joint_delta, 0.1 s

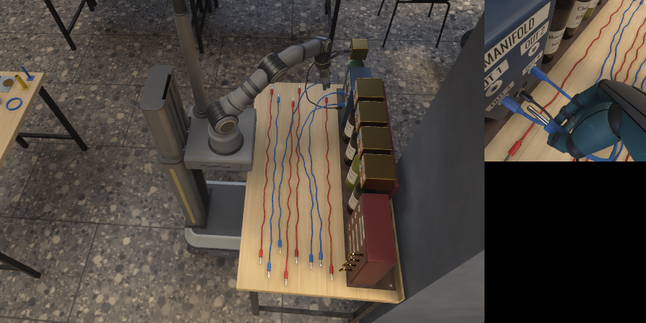R joints -28 49 25 67 145 -70 -24, 490 337 205, 22 45 -86, -1 -88 -47, 9, tips 12 28 104, 18 50 105, 3 50 105. Torso joints 576. Base. Camera 271 -875 1476, -9 52 -85, 100 8 -5

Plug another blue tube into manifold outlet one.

R497513499482497498497491t502513496i500493498m501494497 B500500500
